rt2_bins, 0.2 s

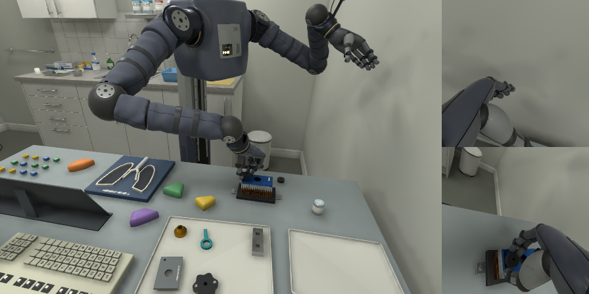R 363 -192 86, -1 -1 -100, 3 100 -1, 30, tips 15 25 124, 23 70 125, 6 69 125, -10 40 63, -21 39 59. L 531 182 420, 60 -45 -66, -50 -86 13, 96, tips 15 12 123, 21 -106 124, 4 -106 125, -13 -107 122, -28 -104 102. Base. Camera 758 -741 535, -60 65 -46, 73 68 0

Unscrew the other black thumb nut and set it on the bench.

0 128 129 128 128 128 63 176 128 128 128 128 128 128 128 128 128 128 128 129 128 128 128 128 128 128 128 128 128 0 128 128 128 128 128 128 128 128 128 128 128 128 128 128 128 128 128 128
